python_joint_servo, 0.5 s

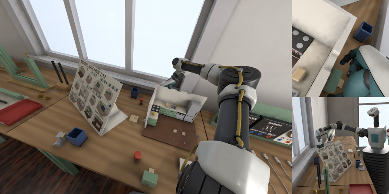R joints -8 110 70 144 -71 -53, 408 -586 103, -25 9 -96, 84 51 -17, 47, tips 15 4 124, 15 89 126, 6 43 74, -10 40 66, -21 39 59. Torso joints 199. Base. Head -45 30. Camera 145 -70 503, 51 -61 -61, -70 -71 13
arm.servo_j([-0.133, 1.927, 1.222, 2.508, -1.243, -0.922])
arm.gripper.move(0.047)
arm.move_thumb(0.015, 0.004, 0.124)
arm.move_index(0.015, 0.089, 0.126)
arm.move_middle(0.006, 0.043, 0.074)
arm.move_ring(-0.010, 0.040, 0.066)
arm.move_little(-0.021, 0.039, 0.059)
torso.move(0.199)
base.move(0.000, 0.000, 0.000)
head.move(-0.787, 0.523)

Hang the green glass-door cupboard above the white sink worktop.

arm.servo_j([-0.257, 1.926, 1.211, 2.576, -1.152, -0.991])
arm.move_thumb(0.015, 0.005, 0.124)
arm.move_index(0.015, 0.090, 0.126)
arm.move_ring(-0.010, 0.040, 0.065)
